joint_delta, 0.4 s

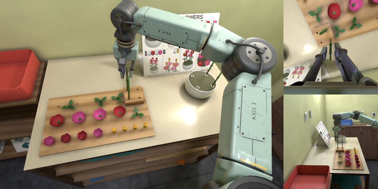R joints 14 109 -87 91 -71 92 -103, 676 294 155, 0 0 -100, 0 100 0, 22. Torso joints 618. Base. Camera 229 197 629, 59 3 -81, 13 -99 6

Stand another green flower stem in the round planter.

R500500500500500500500478
